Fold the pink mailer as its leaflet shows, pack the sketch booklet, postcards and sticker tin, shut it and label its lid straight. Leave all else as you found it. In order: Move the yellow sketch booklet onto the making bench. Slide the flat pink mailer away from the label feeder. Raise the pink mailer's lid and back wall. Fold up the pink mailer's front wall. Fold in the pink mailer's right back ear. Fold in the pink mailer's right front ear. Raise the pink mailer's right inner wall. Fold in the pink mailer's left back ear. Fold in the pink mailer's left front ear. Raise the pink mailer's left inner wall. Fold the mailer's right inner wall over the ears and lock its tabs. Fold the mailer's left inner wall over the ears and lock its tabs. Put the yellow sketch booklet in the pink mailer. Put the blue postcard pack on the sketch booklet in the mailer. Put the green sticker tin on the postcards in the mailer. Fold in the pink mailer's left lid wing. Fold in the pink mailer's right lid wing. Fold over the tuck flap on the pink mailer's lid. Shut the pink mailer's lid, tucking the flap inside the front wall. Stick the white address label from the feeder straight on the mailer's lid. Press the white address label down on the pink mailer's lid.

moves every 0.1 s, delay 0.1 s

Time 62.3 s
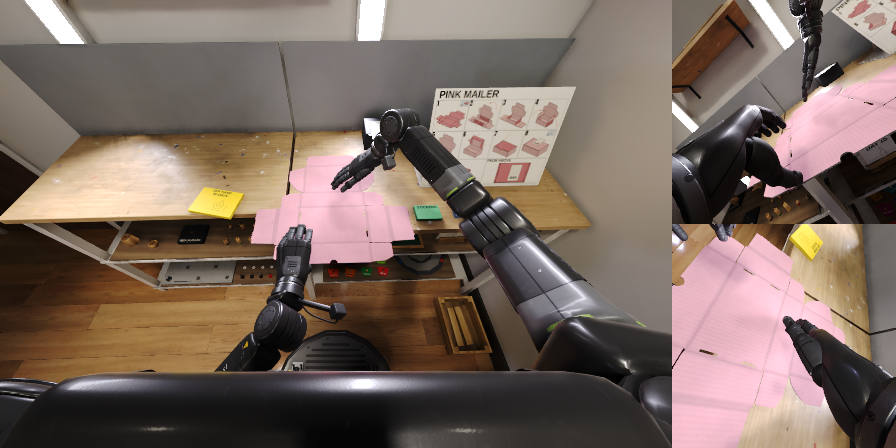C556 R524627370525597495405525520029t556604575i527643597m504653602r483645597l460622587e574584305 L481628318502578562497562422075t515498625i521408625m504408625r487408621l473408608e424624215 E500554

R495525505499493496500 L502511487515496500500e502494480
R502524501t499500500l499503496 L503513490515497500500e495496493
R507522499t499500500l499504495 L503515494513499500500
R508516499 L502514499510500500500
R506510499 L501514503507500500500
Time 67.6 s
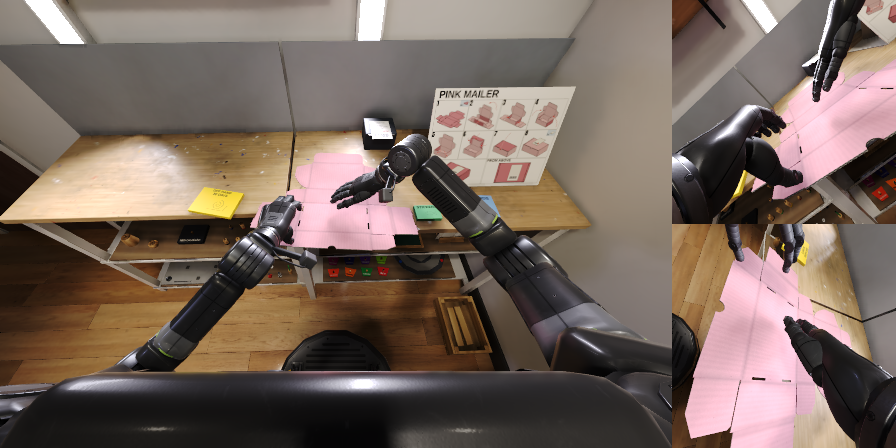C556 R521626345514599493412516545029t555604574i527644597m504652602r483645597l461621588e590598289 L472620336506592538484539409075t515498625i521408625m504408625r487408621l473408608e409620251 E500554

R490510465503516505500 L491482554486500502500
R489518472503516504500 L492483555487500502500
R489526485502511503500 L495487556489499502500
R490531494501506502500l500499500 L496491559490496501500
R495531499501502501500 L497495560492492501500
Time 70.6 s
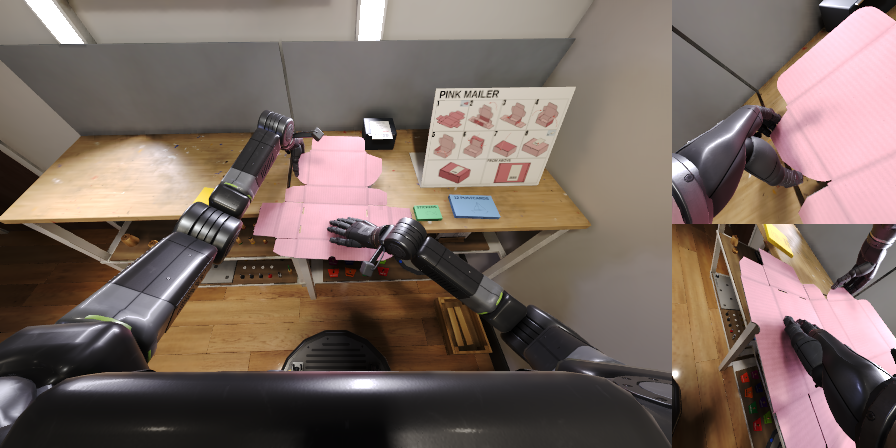C556 R515649329496600505428494569031t555604574i527643597m504656599r482644598l461621588e595613262 L469627401500600497494497400078t515499625i521403625m504408625r487408621l473408608e439588306 E500554

Ri500495505m501481518r501493507l499504495 L498469477500503500500i500508501
Ri500495505m501480519 L496470473501507500500i500509502
L494473470502513499500i500509502
Ri500495505m501480519r500494506 L492477470503517499500i500510502
Rm501479519 L491481472502520500500i500511501
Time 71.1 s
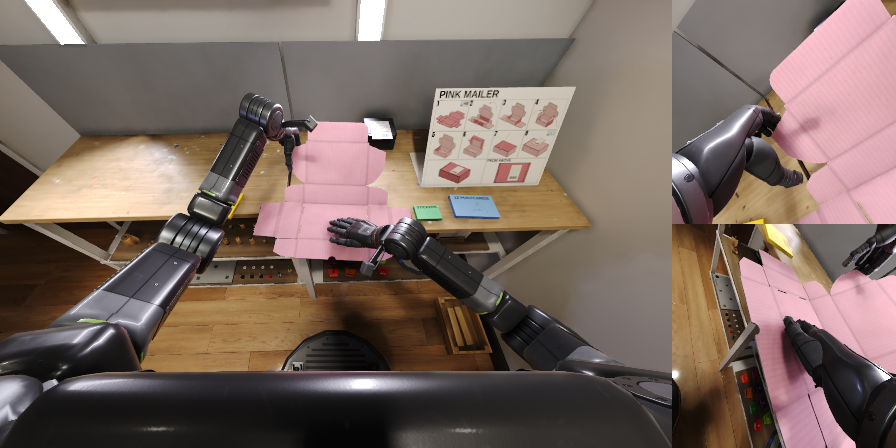C556 R515649329496600506428493569030t555604574i527643598m504655600r482644599l461620588e595613262 L467611390500600501486501401078t515499625i521404625m504408625r487408621l473408608e429592302 E500554

Rr500495505 L492486474502521500500
L492491476501521499500i500509500
Ri500496504m502478519 L492494476501521499500
L493495476501520499500i501503500
Rm502478520r501496504 L494497475501520499500
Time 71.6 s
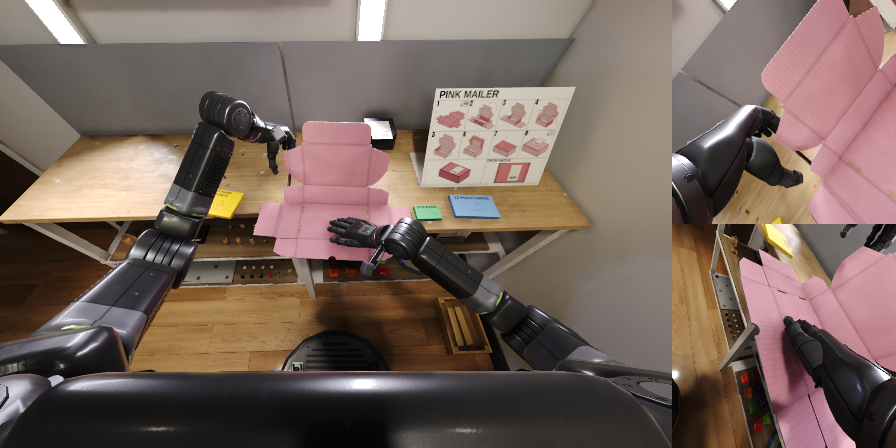C556 R515649329496600506428493569030t555604574i527642598m504655600r482644599l461621588e595613263 L463604377502600505453506412073t515499625i520413625m504408625r487408621l473408608e417595295 E500554

Rm502477520 L495499475501520498500i501500501
Ri500497503 L496499476501520499500i500499501
Rr500497504 L496500478501520499500i500498500
Rm502476521 L498501480500520500500i500498500
Rr500497503 L500505481499520500500
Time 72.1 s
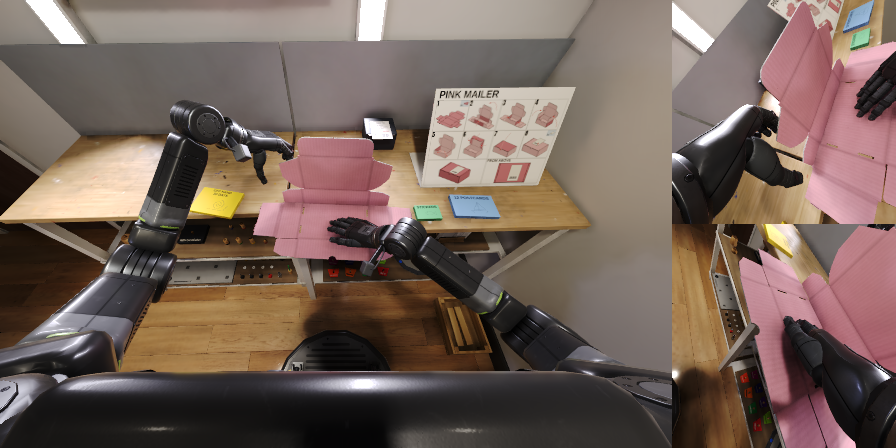C556 R515649329496600506428493569030t555604574i527643598m504655600r482644598l460621588e595613263 L460603365506600506426509433074t515499625i521412626m504408625r487408621l473408608e408597289 E500554

Rm502475521r501496504 L502510483499520500500i501498500
Ri500497503 L503515485499520501500
Rm502474522r500497503 L505519489499519501500i501499499
L508523493498519502500i501499499
Rm501474522 L510526497498519503500
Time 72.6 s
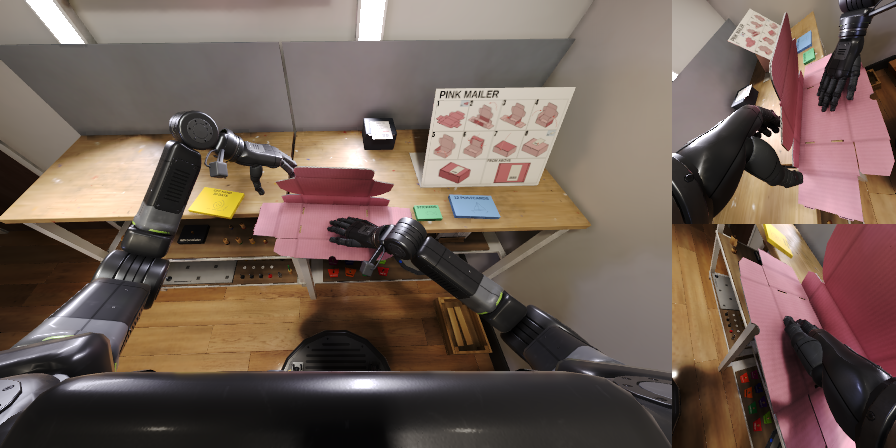C556 R515649329496600506428493569030t555604574i527642598m504655600r482644599l460621588e595613263 L461609356507600504408508463075t515499625i521409626m504408625r487408621l473408608e406598287 E500554

Rm502473522r500498502 L512529501499519505500
L511530503499516505500
Rm502472522 L509528506499512505500
L505523507500508504500
Rm501472523l500499500 L503513505500505503500i501500501
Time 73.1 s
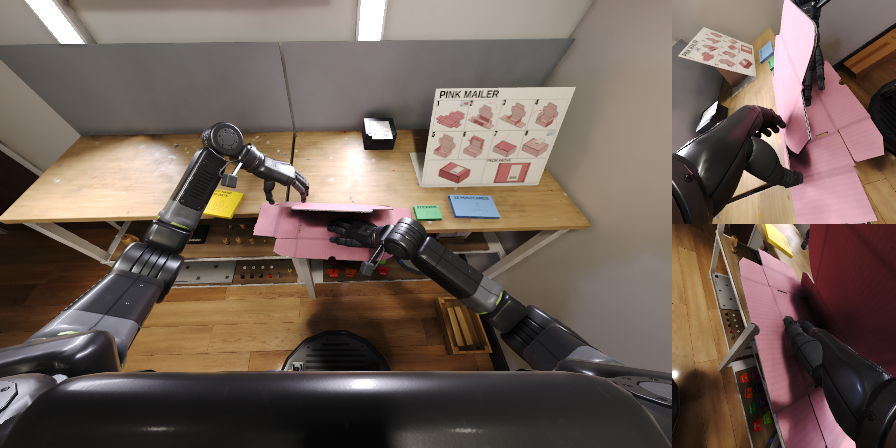C556 R515649329496600506428493569030t555604574i527642598m504655600r482644598l460621588e595613263 L466623356501600500400501491076t515499625i521408625m504408625r487408621l473408608e412598291 E500554

Rr500499501
Ri500498503m501471523
Rl499504495 L500501500
Ri500498503 Li500501500
Ri500498502
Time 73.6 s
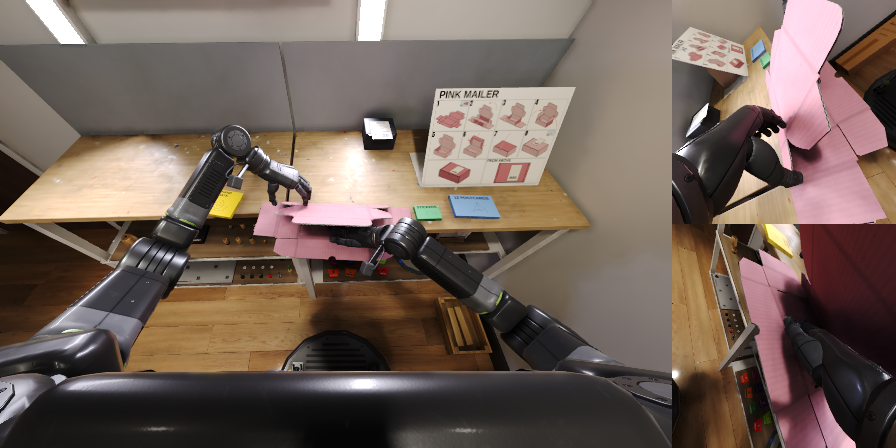C556 R515649329496600506428493569030t555604574i527643598m504655600r482644598l461619590e595613263 L466626357498600500400498495076t515499625i521408626m504408625r487408621l473408608e414597292 E500554

Ri500499502m502471524
Rr501499501
hold
Ri500497503m502470524 L499495505500499498500
Ri500496504 L498488511500498496500t500501500i501502500m500502500r500502500l499502501
Ri500497503 L495479516501496493500t500497500i500504500m500504500r500504500
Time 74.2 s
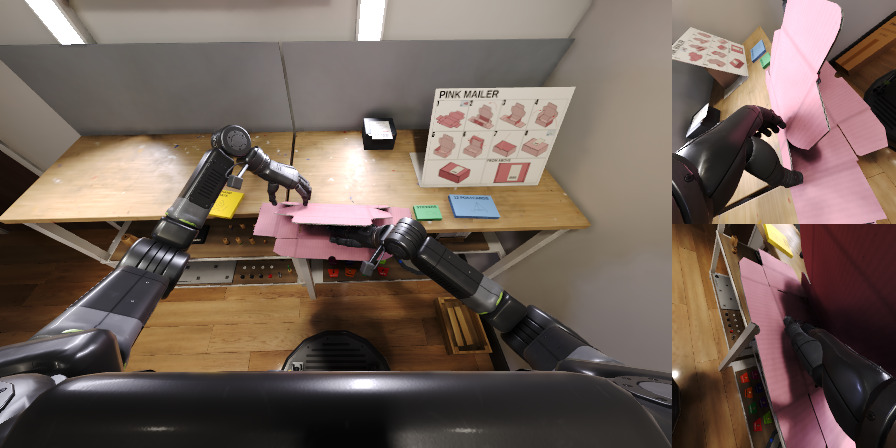C556 R515649329496600506428493569030t555604574i527643597m504655600r483644598l460621588e595613263 L466625358499600500400499495076t515499625i521408625m504408625r487408621l473408608e414597293 E500554

Ri500499501 L491473517501494491500t500496500i500505500m500505500r500505500l500503501
Rm502470524r500499502 L484472517501492490500t500492500i500505500m500505500r500506500l500504500
L477475517501490490500t500496500i500505500m500505500r500505500l500504500
R502511498r500499501 L468481517502487490500t500493500i500505500m500505500r500505500l500504500
R498504501r499500500 L461486515502486491500t500496500i500505500m500505500r500505500l500505500
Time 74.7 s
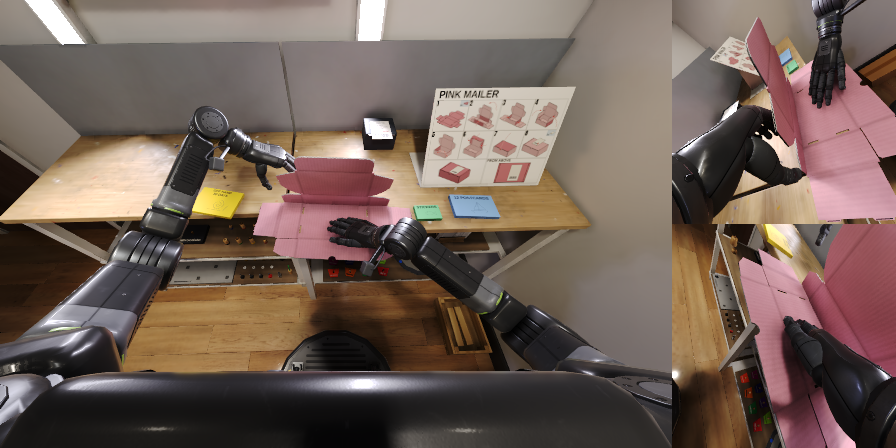C556 R515649329496600506428493569030t555604574i527643597m505655600r483645598l460621588e595613263 L461613366514599502402515484064t515493625i521414625m504415625r487415621l473414609e412593294 E500554

R494498505i499499500m501470523 L462494504502488494500t500492500i500505500m500505500r500505500l500505500
R491495507i500501499r500501499 L468501491501491497500t500497500i500506500m500505500r500505500l500505500
R491493507m501475517 L476510475501494499500t500492500m500505500r500505500l500505500
R492490506m500478513 L484516464500497500500t500495500i500506500m500505500r500505500l500505500
R495484504m501486509 L501519470500500501500t500491500i500505500m500505500r500505500l500505500
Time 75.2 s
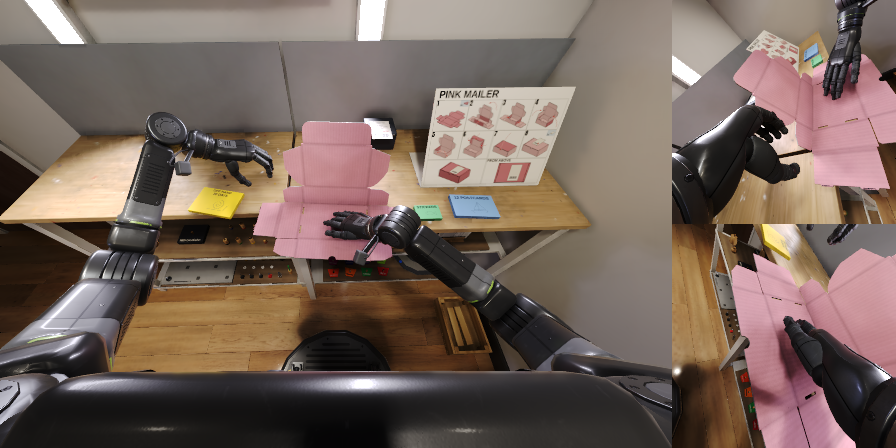C556 R511643332499600503428497570022t555604574i527643597m505638616r482645598l460621588e591612269 L444611365523597509409524467049t515485625i521422625m504422625r487422621l473421609e402596285 E500554

R499478500496500497500m501493504 L519518485499503501500t500495500i500506500m500507500r500506500l500505500
R503477494498504500500m500502499 L539515496499505501500t500495500i500505500l500505500
R507480489501509502500m499518488 L553514499499507502500t500493500i500506500m500506500r500506500l500506500
R509487482503514503500m499521485 L556511498500508502500t500489500i500510500m500505500r500509500l500510500
R509490478505517504500m499517487 L553509497500508502500t500494499i500505500m500505500r500505500l500505500
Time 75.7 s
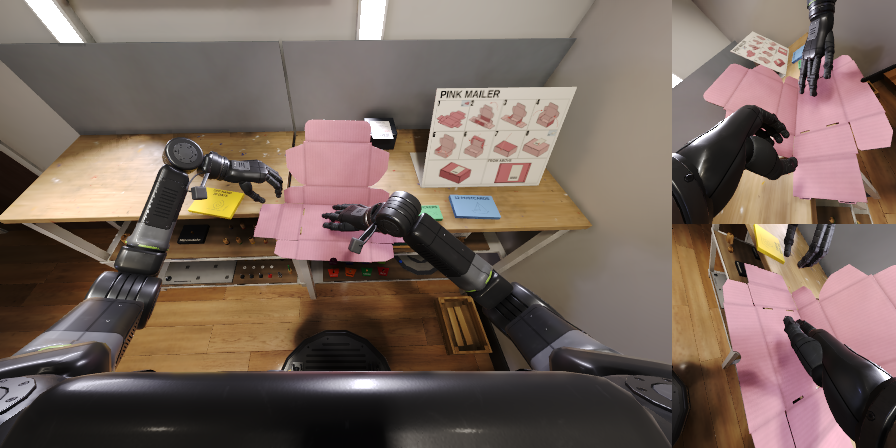C556 R511634330500600499432500574018t555604574i527643597m505631620r483645598l460621588e590611272 L456620357522597507407522471031t515476625i521430625m504431625r487430621l473429609e404603279 E500554

R508495478506517504500m500510491 L535505498500505501500t500494499i500506500m500505500r500505500l500505500
R508498481506516503500m500508492 L516501499t500499500i500502500m500503500r500503500
R505500488504511502500 Lt500494499i500503499m500500499
Rl500499500 Lt500501500i500502500m500502500r500501500
R500500499 Lt500497499i500502500m500502500r500501500
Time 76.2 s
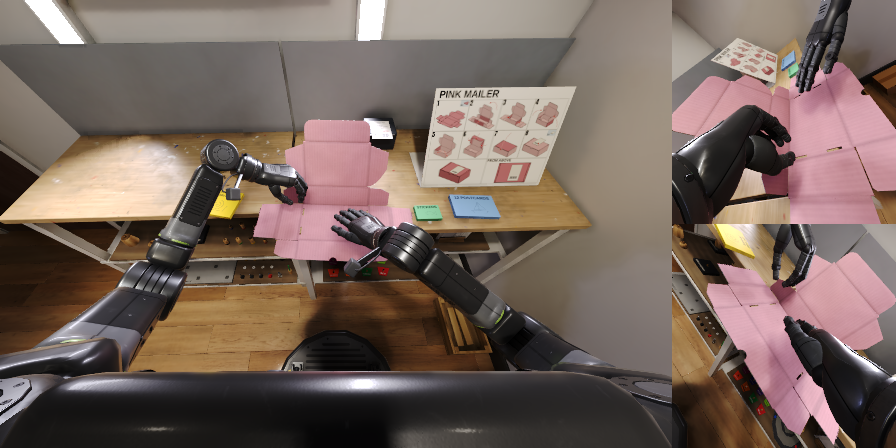C556 R515632322495599509455489589029t555604574i527643597m505653603r483645598l460621588e591616259 L470623356520598505405521478015t515467624i521438625m504437625r487438621l473437609e412604284 E500554

Lt500492498i500505499m500504500
Rl499504495 Lt500501500i501500500m499500500
Lt500503501m500501500
Li500498501
L500499498
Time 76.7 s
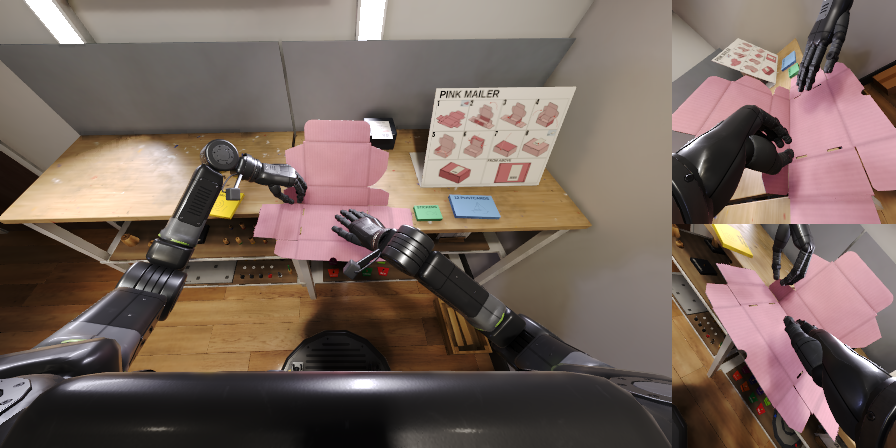C556 R515632322495599509455489589029t555604574i527643597m505653602r483645598l461620589e591617259 L470623356520598505405521478010t515465624i521440625m504439625r487439621l473437609e412604283 E500554

R501499499 L500499497
hold
L500500499
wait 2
Rt502499500l501500500
Rt521484507i498497503m500498502
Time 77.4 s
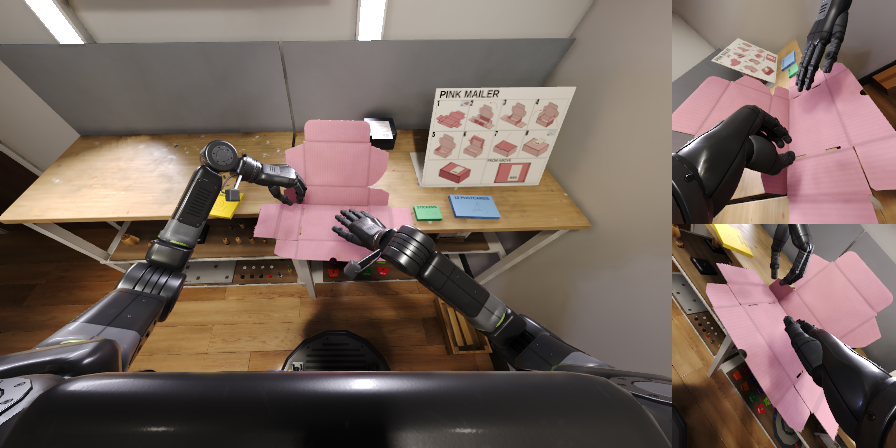C556 R515632321495599509455489589029t555604574i527643597m505653602r483645598l460621588e591616259 L470623356520598505405521478012t515467624i521440626m504440625r487439621l473437609e411604283 E500554

Rt530454522i496493506m500492505r501499501
Rt516420536i495489508m500487505r503492505l503503497
Rt475400535m499481504r504491505l506504496
Rt435403513i498493504m499488501r504489504l507505494
Rt440436497i499497502l505504496
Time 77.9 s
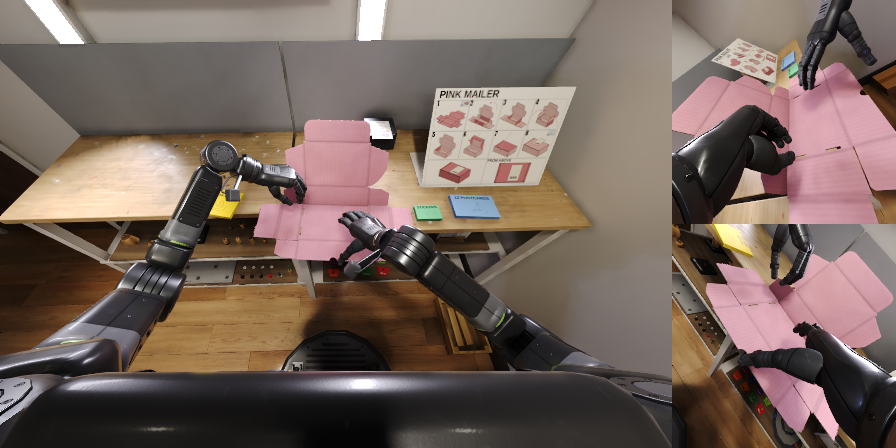C556 R515632321495599509455489589096t567512616i522632606m504635609r486636603l466622587e591616259 L470623356520598505405521478012t515467624i521440626m504440625r487439621l473437609e411604283 E500554

Rm500497499
Rt487489492r500499500
Rt497496496l501501499
Rt498500499i500497502m500498502r500498502l501500501
R498498500502503501500t499501500i500498501m500500501r500496504l501497504 L503499499
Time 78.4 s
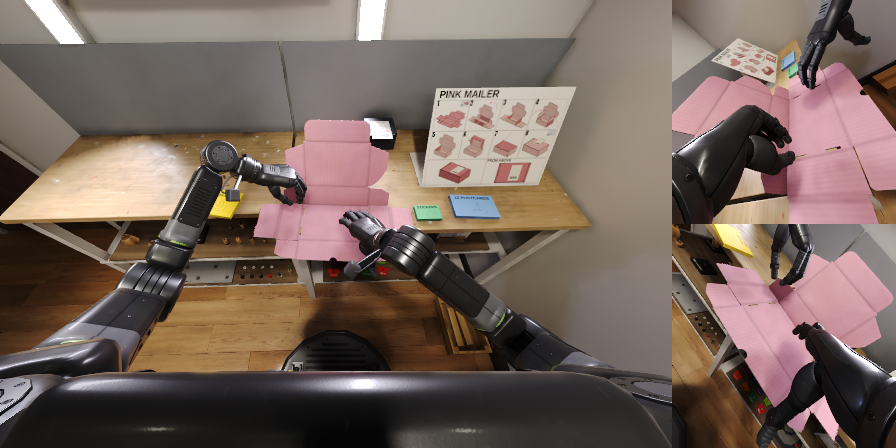C556 R515632321495599509455489589096t516464607i521630607m504630608r488631604l469625583e591616259 L470623356520598505405521478012t515467624i521440626m504440625r487439621l473437609e411604283 E500554

R496496500505506502500t499505503i500496502m500498501r500494506l502495506 L508500499
R495495499507509503500t499503503i500497503m500496503r500497503l501498503 L512501499500501501500
R494495499508510503500t500505505i500495505m500493506r500494504l501496504 L514501499
R493495499509510503500t500507506i500494505m500493506r500496503l501498502 L516502499
R493496498510511503500t500504502i500497501m500499500r500496503l501497503 L519503500500501500500
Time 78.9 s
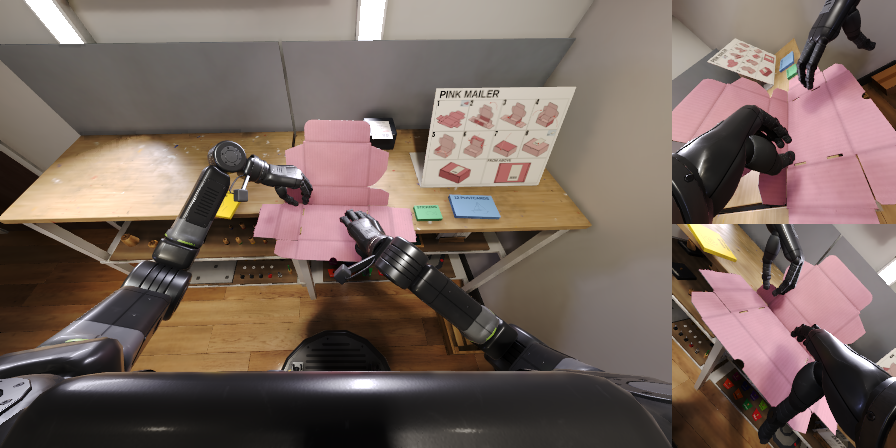C556 R512630322493598520467479592096t515469612i521624612m504625613r488624611l471619590e588620255 L475624355519598504404520479012t515467624i521440626m504440625r487439621l473437609e413605284 E500554

R493497497511511503500t500497498i500499501m500499501r500499501l500500501 L520505500
R493497497511511503500t500501501i500495505m500494505r500495504l500495504e487508481 L521506500500501501500
R493498496512510503500t500506504i500490507m500489508r500495504e487507482 L522507499500502501500
R493499496512509502500t500510506i500488508m500488508r500493504l500494505 L523507500
R494500495511508501500t500509505i500493504r500493504l500494504 L524511501500502500500
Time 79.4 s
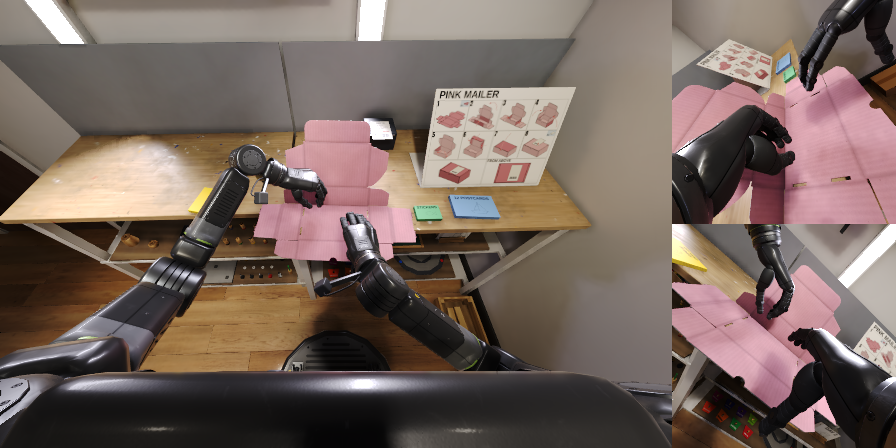C556 R509629322493592538484462591096t515473615i521617618m504618619r488618615l472613596e581624246 L484627356519598504404519481012t515467624i521440626m504440625r487439621l473437609e419606286 E500554

R494500495511508501500t500507504i500495503m500494503r500492504l500494505 L525514501
R495501494511507501500t500506504i500494503m500495503r500490504l500495504 L522519502500501500500
R497501494511505501500t500507504m500494502r500494503l500496502 L517524502500502500500
R498502494511504500500t500508503i500495502r500492502 L510523502
R498503495511504500500t500507502i500494501m500494500r500495501l500496502 L504520501
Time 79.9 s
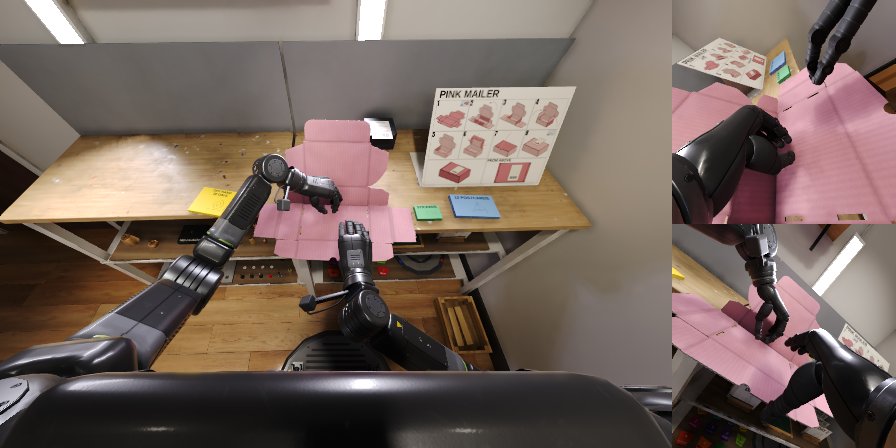C556 R506629320498582557497443582096t515486622i521606624m504606625r488606621l473601604e575627236 L496636356519598503403519484012t515467624i521440626m504440625r487439621l473437609e427607288 E500554

R497503495511504500500t500510501i500491501m500495500r500495500l499498501 L501514500
R497504494511504500500m500494500r500495500l499498501 L500512499
R498505495510504500500t500506500i500494500m500495500l499498501 L501513499t499502501
R498505497509503500500t500506500i500494500m500494500r500494500l500497501 L501512499
R499505499507502500500t500507500m500490500r500490500l500495502 Lt498504501
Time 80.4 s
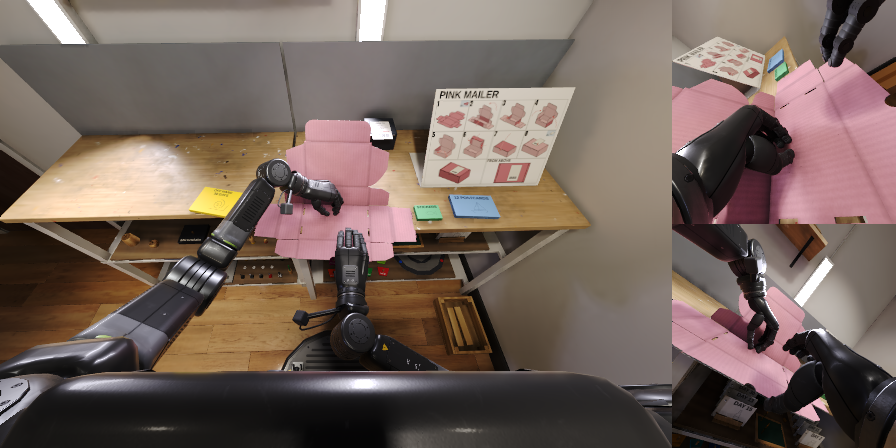C556 R505630318502570572502428570082t515498624i521595625m504597625r488597622l472594607e574627231 L496639358519598504403519484009t516464623i521440626m504440625r487439621l473437609e429608289 E500554

R500505498506501500500t500507500i500495500m500495500r500496500
R501504499t500505500i500495500m500495500r500496500 Lt498505502
R501502500t500505500i500497500m500499500r500497500 Lt498505502
R501500502500500500500t500510500i500495500m500496500 Lt498506502
Rt500501500i500499500
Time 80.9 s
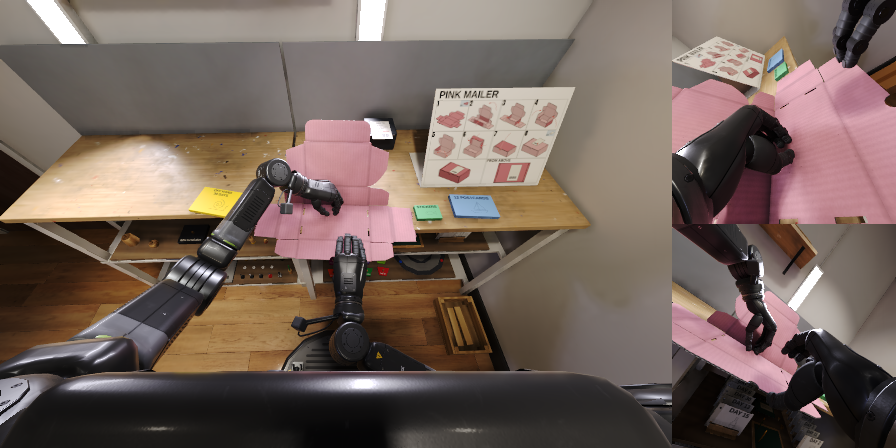C556 R505632317504564577503423564066t515507624i521588625m504589625r488589622l473589609e574627230 L496639358519598504403519484010t516464624i521440626m504440625r487439621l473437609e429608289 E500554

Rt500498500m500498500 Lt498507502
Lt497507502
hold
R501500503 Lt497508502
hold
hold
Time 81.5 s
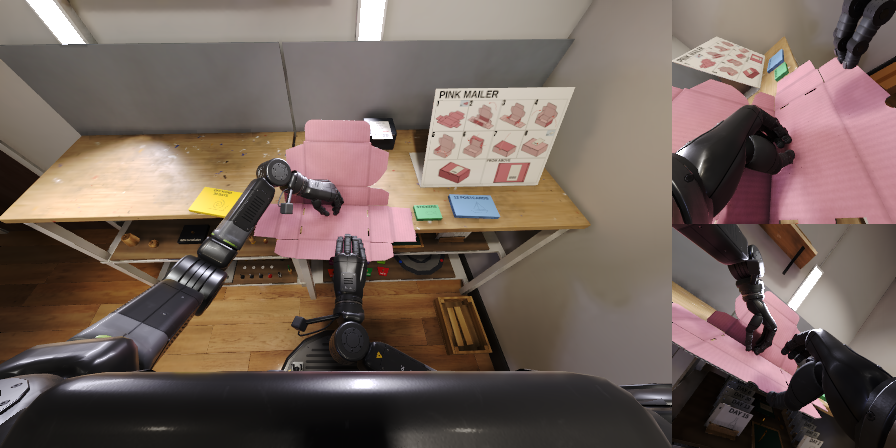C556 R505632317504564577503423564064t515507624i521587625m504587625r488588622l473589609e574627230 L496639358519598504403519484010t516465624i521440626m504440625r487439621l473437609e429608289 E500554

Lt497508502
R500500502
Lt497509502
R500504502501500500500t500503500i500497500m500497500r499497500l500498500
R499517501505500500500t500505500i500498500m500499500r499496500l500496500e502499504
R498528504508500500500t501512500i500494500m500497500r500494500l500494500
R499523514507500500500t500504500m500495500r500496500l500498500
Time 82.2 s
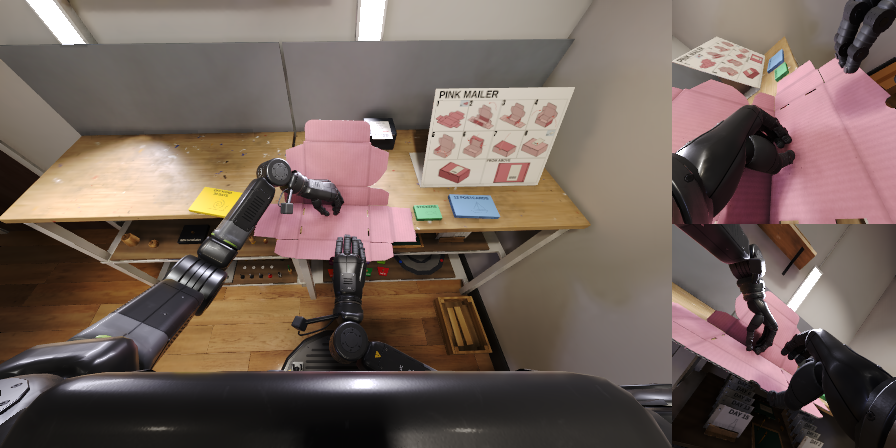C556 R505634318504562578503422562060t515509624i521585625m504585625r487585622l473586610e574627231 L497639358519598504403519484011t515466624i521440626m504440625r487439621l473437609e429608289 E500554

R500509522502500500500t500504500i500495500r500495500l500496500 Lt496510501
R501494518496500500500t499502500i500495500m500495500r500495500l500496500
R501485511492500500500t500503500i500495500m500495500r500495500l500493500
R501478508488500501500t500503500i500495500m500495500r500495500l500496500
R501475511486500501500t500499500i500495500m500493500r500495500l500494500
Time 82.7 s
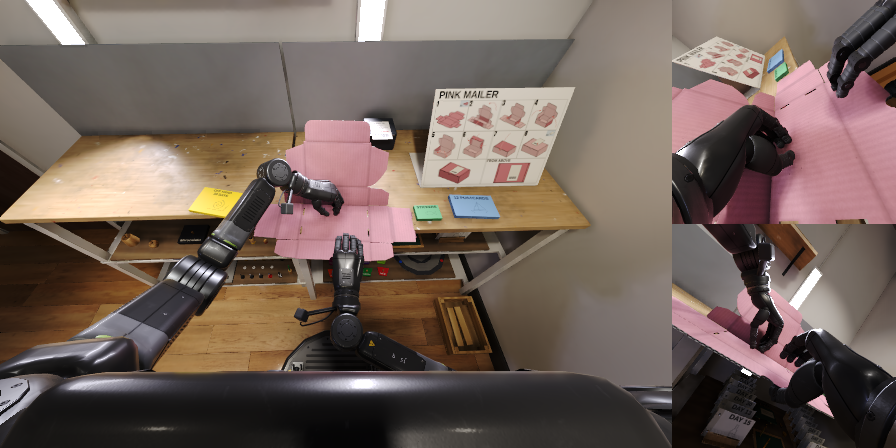C556 R504638324504561579503421561047t515516624i521577625m504579625r487578622l473579609e573627235 L497639358519598503403519484012t515466624i521440626m504440625r487439621l473437609e429608288 E500554

R501475516485500501500i500495500r500495500
R501478521485500501500t500501500i500495500m500493500r500494500l500494500
R501483525485500501500t500502500i500495500m500495500r500494500e484501527 Lt496510503
R501488528486500500500t501502500i501495500m500495500r500494500l500496500 Lt497510503
R501494532489500500500t501502500i501495500m500495500l500496500
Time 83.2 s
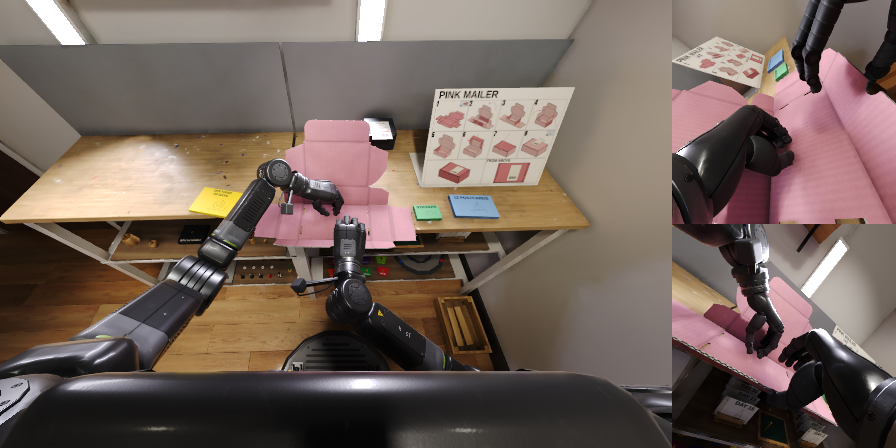C556 R505628331503579561504439579048t514506624i520569625m504569625r487569622l472571610e566628241 L497639358519598504403519484011t514466624i521440626m504440625r487439621l473437609e429608289 E500554

R501501533493500500500t502511500i500498499m500499499r500496500l500495500 Lt499511502
R502509530496500500500t502524499i499494498m500498499
R502514523498500500500t503535496i499490496m500496498e505495519 Lt501512502
R502517515t503532495i500490497m500495498e511495515
R502515509500501500500t503523496i500491499m500492499r500499500l500499500e511496510 Lt502513503
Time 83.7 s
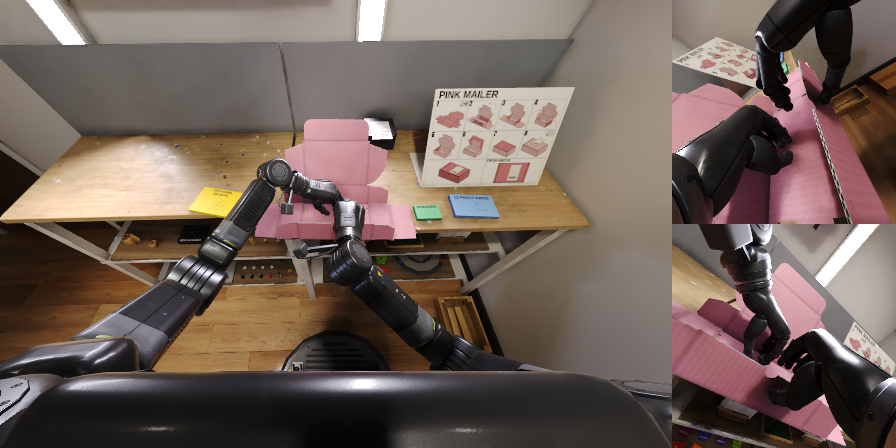C556 R505628343502586551504449586037t514511624i521563624m504565624r487564622l472566610e563627253 L497639358519598504403519484010t512465624i521440626m504440625r487439621l473437609e429608289 E500554

R502511505t502515497i500496500m500496500r500501500l500501500
Rt501508499i500494500m500493500r500490500l500490500 Lt502513503
Rt501503500i500495500m500495500r500489500l500489500 Lt503513503
Rt500497501i500497501m500497501r500489500l501489499
Rt500496502i500499501 Lt504514503
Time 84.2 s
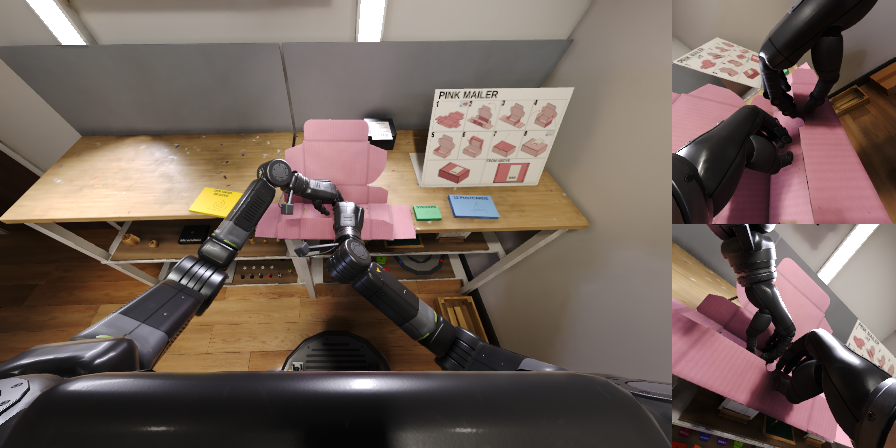C556 R505631345502586551504449586007t515532622i521554624m504556624r487556622l472558610e565626256 L497639358519598504403519484011t513465624i521440626m504440625r487439621l473437609e429608289 E500554

Rt500496501r500498499 Lt504514502
Rt500500501i500496500m500497500r500497499l500497500 Lt505514502
Rm500496500l500496500
Rt500498501i500497500m500497500r500499500 Lt505515502
Rt500497501i500498499r501498499
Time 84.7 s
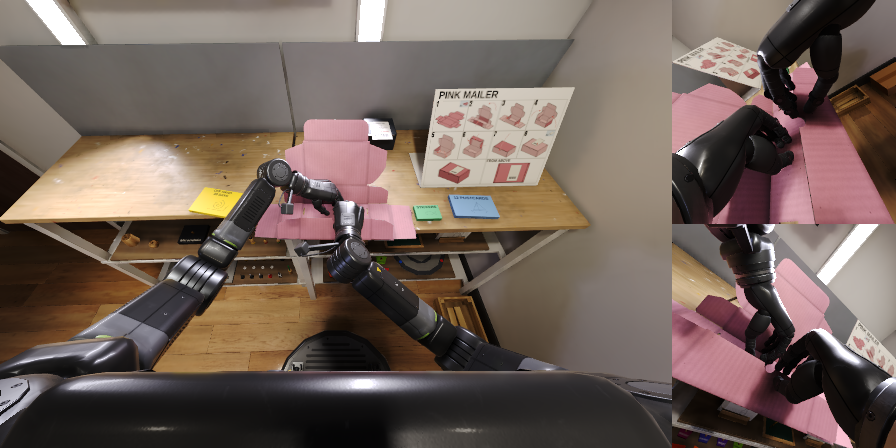C556 R505631346502586551504449586007t515531623i521552625m504554625r487551622l472551609e565626256 L497639358519598504403519484011t514466624i521440626m504440625r487439621l473437609e429608289 E500554

Rt500497501i500499500 Lt505515503
Rt500496501m500499500 Lt506515503
Rr500499500
R502507500i500500499r500501500 Lt506514503
R501499498499499499500i500504500m500503500r500504500l499505501 Lt507514503
R502491494498497500500i500510500m500510501r500508500l499513501
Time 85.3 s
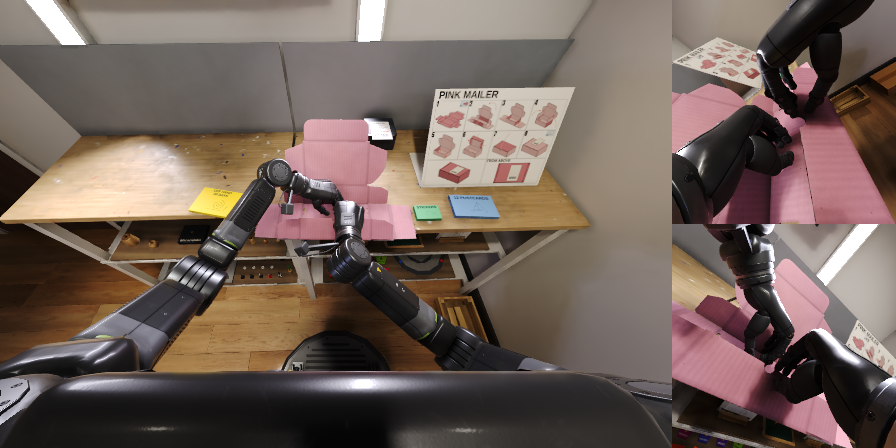C556 R505630345502586551504449586009t516529623i521552625m504553625r488551622l473549609e565626256 L497639358519598504403519484012t514466624i521440626m504440625r487439621l473437609e429608288 E500554

R506487484497493500500t500499501i500513501m500509500r500512500l499515501
R512486477495490499500i500510500m500510500r500508499l500515500
R522484476493487499500t499502500r500509500l501508499 Lt506514503
R530480483492485499500t499506500i500498500m500500499r500501500l501501499e548486507
R534481495492483498500t499507500i500497500m500497500
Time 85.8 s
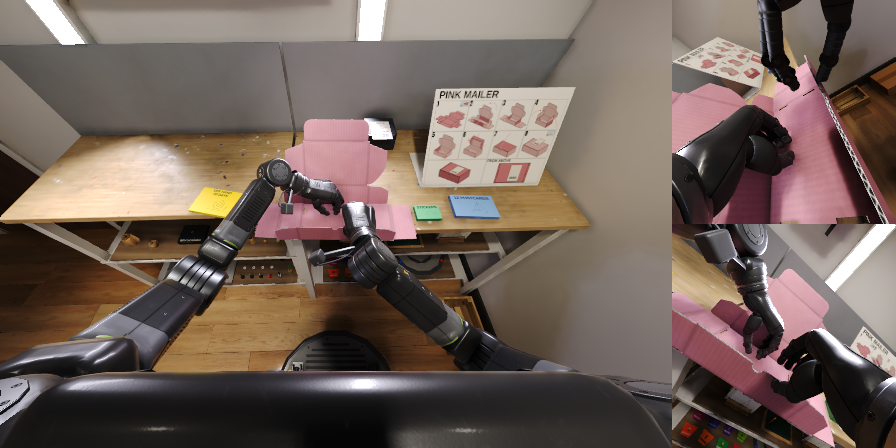C556 R509624337496589545492455589024t515526625i521565626m504565625r488563621l472567610e574625254 L497639358519598504403519484011t515466624i521440626m504440625r487439621l473437609e429608288 E500554

R535484510493482498500t500506500i500497500r500497500l500497500
R534489529495481498500t500504499i500497499m500499500r500497500l500497500
R535492541496481499500t501509497i500494498m500498499
R535496540497481500500t500500499i500498500m500498500 Lt507513503
R535499532498480500500t500498501
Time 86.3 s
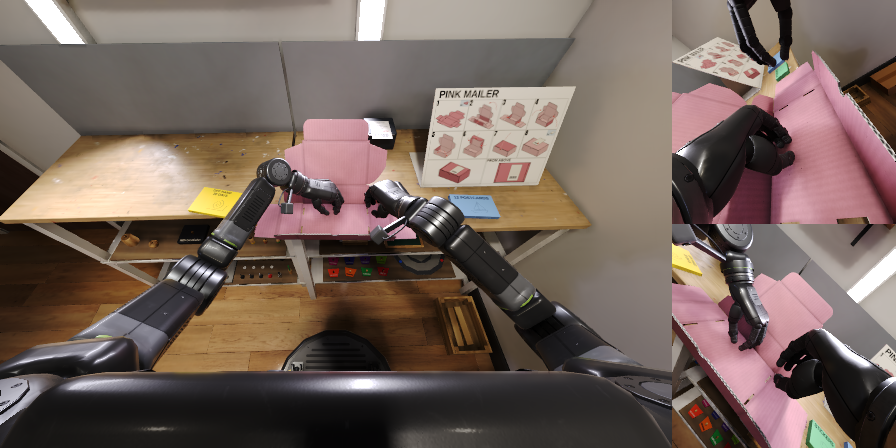C556 R526617343487594533462465586011t515535624i521560625m504562625r488561621l472564609e600609264 L497639358519598504403519484012t515467624i521440626m504440625r487439621l473437609e429608288 E500554

R537502523499479500500
R538504517500480501500t500498501
R535506512500483501500
R527506508500487501500
R515503504500492500500 Lt506512502
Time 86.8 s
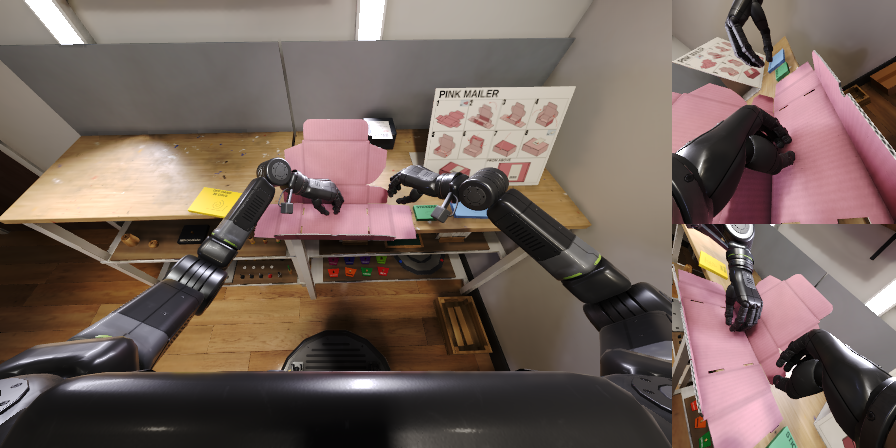C556 R545618355476594525434466567012t515533624i521560625m504560625r488561621l472563609e618590266 L496639358519598504403519484012t515467625i521440626m504440625r487439621l473437609e429608288 E500554

hold
hold
hold
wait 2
R497500499 Lt505512503
R497500498
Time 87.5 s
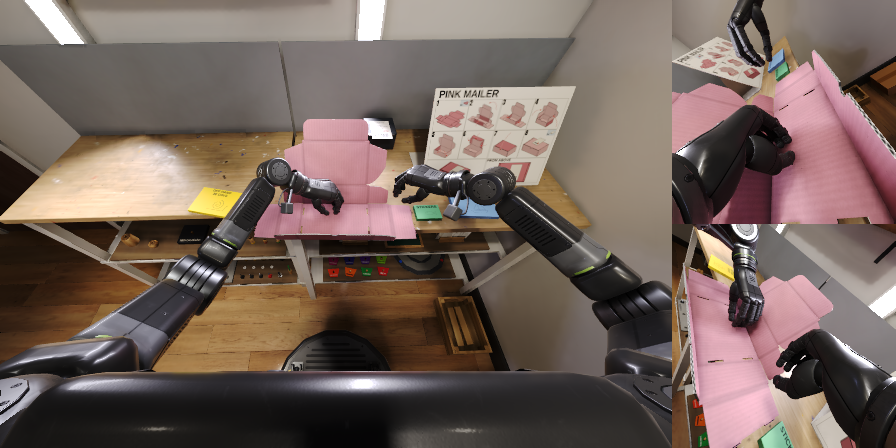C556 R548618355475594524431466564012t515533624i521560625m504560625r488561621l472563609e619587265 L496639358519598504403519484012t515467624i521440626m504440625r487439621l473437609e429608288 E500554

hold
R499500500 Lt505512502
hold
hold
R509513518500493500500
R518526536500487500500
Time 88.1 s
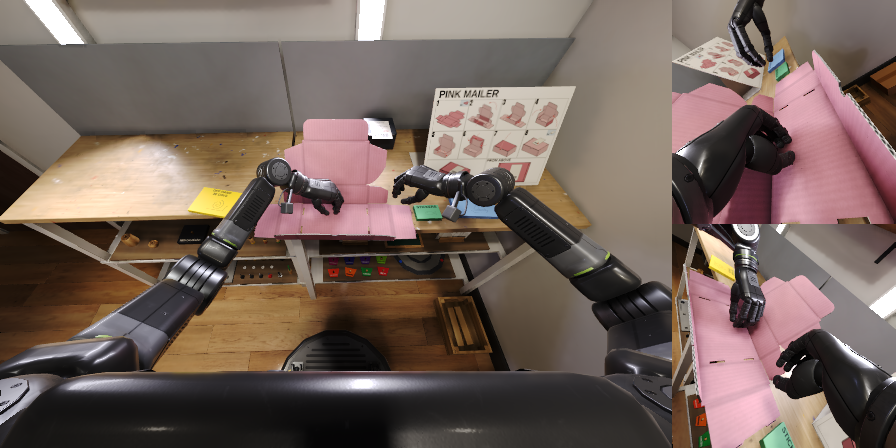C556 R547618355475594524431466564012t515533624i521560625m504560625r488561621l472563609e619588265 L496639358519598504403519484012t515467624i521440626m504440625r487439621l473437609e429608288 E500554

R521532547500486500500
R516530546500488500500
R508524540500493500500
R500517532
R492511521501500499500
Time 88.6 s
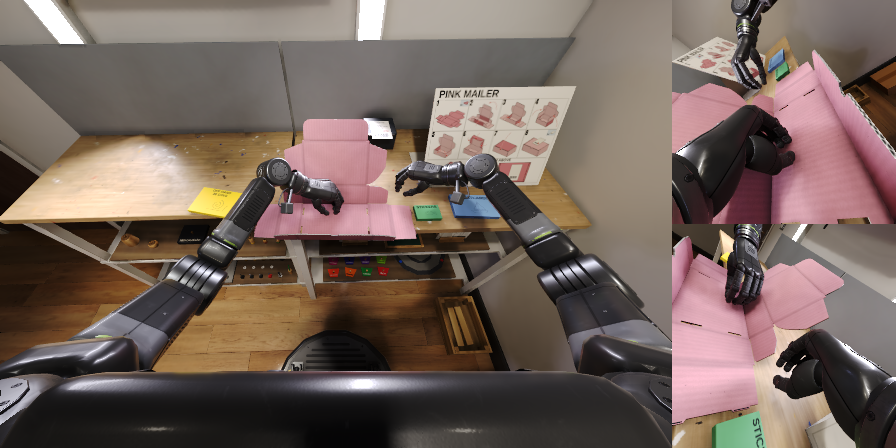C556 R555632374470594517420465549012t515533624i521560625m504560625r488561621l472563609e605592281 L496639358519598504403519484012t515467624i521440626m504440625r487439621l473437609e429608288 E500554

R486507511
R479504501
R476501494
R480498481500503500500 Lt504511502
R488495469501507501500
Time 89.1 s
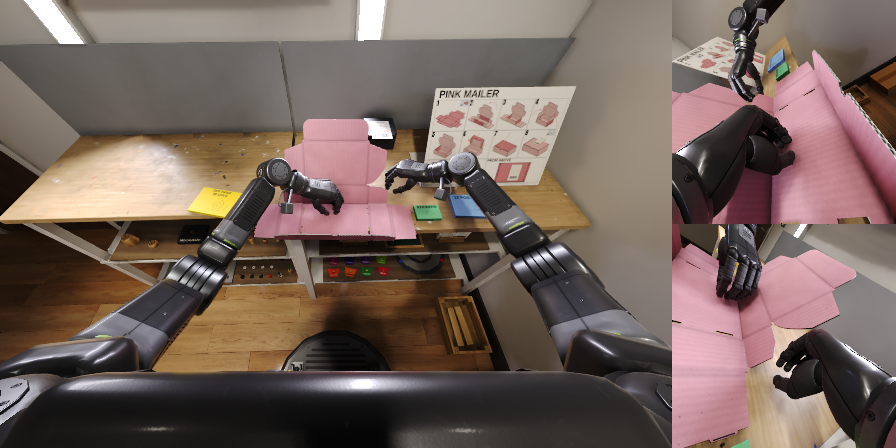C556 R547635379470594518420465549012t515533624i521560625m504560625r488561621l472563609e598594286 L496639358519598504403519484012t516466624i521440626m504440625r487439621l473437609e429608288 E500554

R491492465502513503500e533502462
R488490466503517504500e531499464
R482489470504519505500e521502469
R475490475504518505500e502518472
R470492481503518504500e481535475
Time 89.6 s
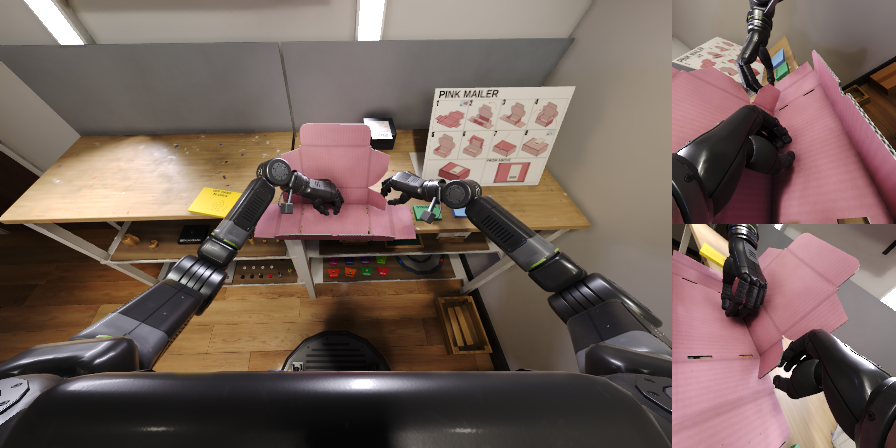C556 R541632364472592529434460564012t515533624i521560625m504560625r488561621l472563609e611596270 L496639358519598504403519484012t515467624i521440626m504440625r487439621l473437609e428608288 E500554

R468496488503519503500i500501500
R471499495502520501500
R474502499500520500500
R476504503499521499500
R477507505499521499500
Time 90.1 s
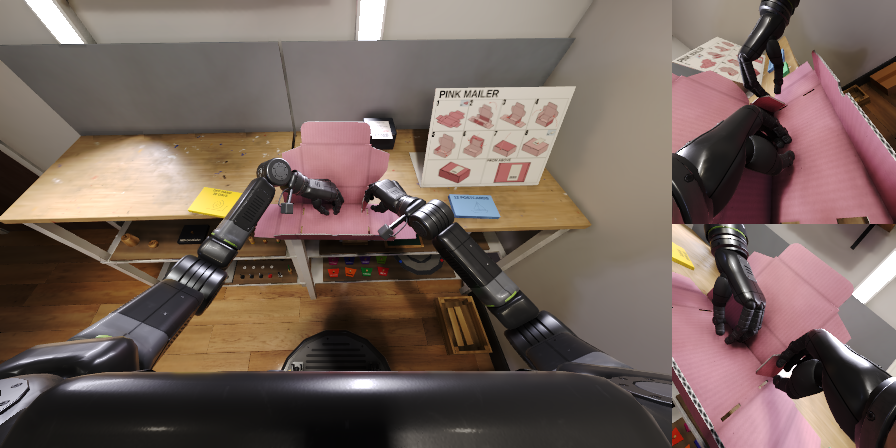C556 R527630359479589541460454579012t515533624i521560625m504560625r488561621l472563609e593615260 L497639358519598504403519484012t515466624i521440626m504440625r487439621l473437609e429608288 E500554

R479509508499520499500
R481511510498520500500e445513498
R483511512498521499500e456505506 Lt505511503
R486512513499520499500e467500513
R491508511500514499500e482498513
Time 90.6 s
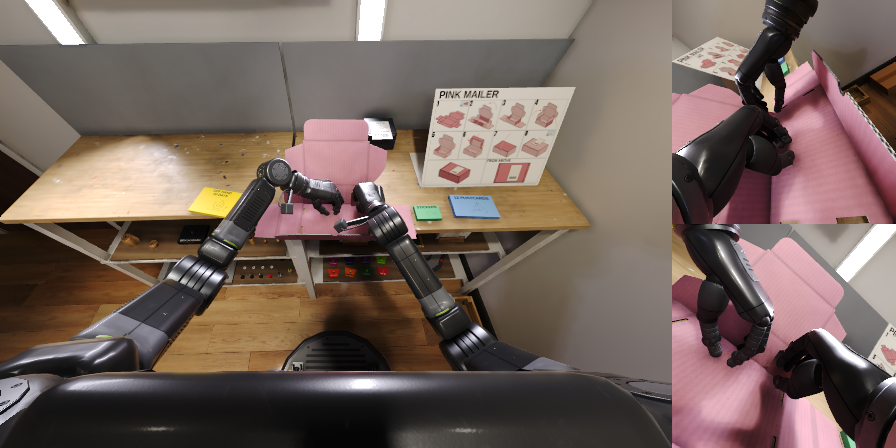C556 R518634363494590544490456589012t515533624i521560625m504560625r488561621l472563609e566625258 L497639358519598504403519484011t515466624i521440626m504440625r487439621l473437609e429608288 E500554

R496504506500507500500i501501501e495498509
Re501498505
R501500500
R505493496500496500500i500501500e517497503
R510484491500492500500t500498500i500502500m500502500r500502500l500501500e535493507
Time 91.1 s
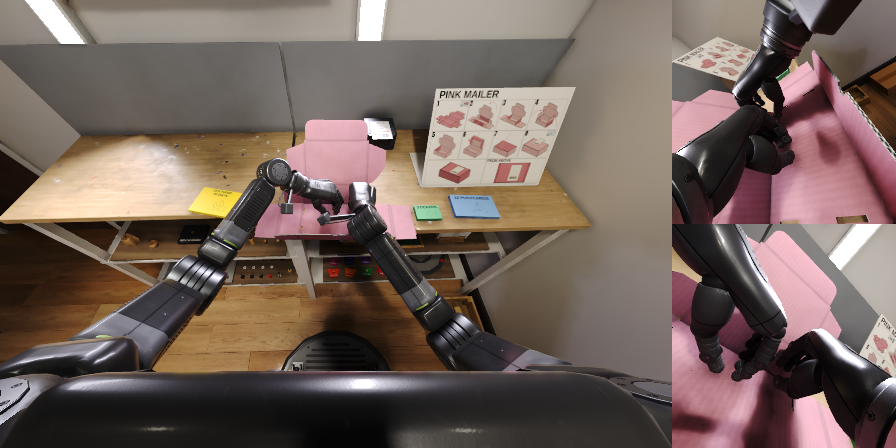C556 R515636365501590544502456590012t515533624i522561626m504560625r488561621l472563609e562624262 L497639358519598504403519484011t515465624i521440626m504440625r487439621l473437609e429608288 E500554

R514473484498487500500t500496500i500505500m500504500r500504500l500503500e545489508 Lt505513503
R514467476495484499500t500498500i500503500m500502500r500502500l500502500e546486507
R516470469494482499500t500494500i499506500m500506500r500506500l500506500
R519476465494481499500t500499500i499501500m500501500r500502500l500502500
R527485460495480499500t500494500i500505500m500506500r500507500l500507500
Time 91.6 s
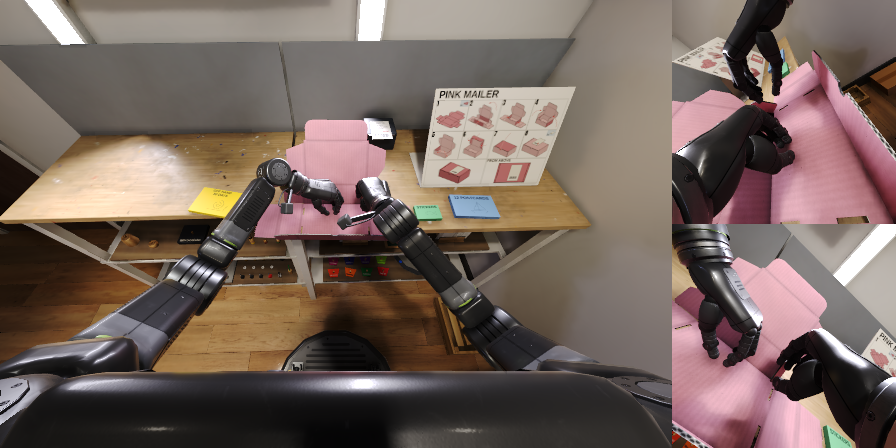C556 R521624355492592539482460590019t515530624i521565626m504564625r488564621l472566609e582619264 L497639358519598504403519484011t515466624i521440626m504440625r487439621l473437609e429608288 E500554

R533490457496481499500t500499500i500500499m500501500r500501500l500501500 Lt504513502
R536494457498483499500t500493500i500506500m500506500r500506500l500506500
R532496463498486500500t500489500i500510500m500510500r500510500l500509500
R520498477499491500500t500484500i500516500m500514500r500515500l501512500
R508499491499496500500t500487500i500513500m500513500r500513500l501512500
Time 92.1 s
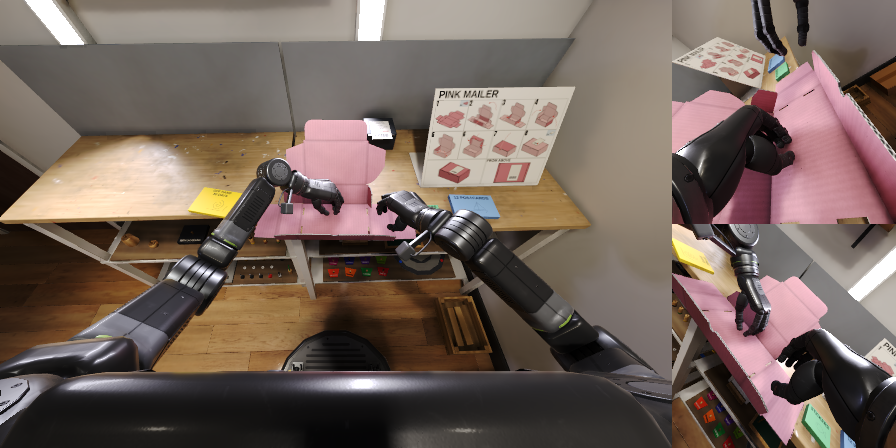C556 R536619335483594531455465582035t515522625i521572626m504572625r488573621l472575609e612604251 L496639358519598504403519484012t515467624i521440626m504440625r487439621l473437609e429608288 E500554

Rr500507500
Rl500504500
hold
hold
hold
R500500502
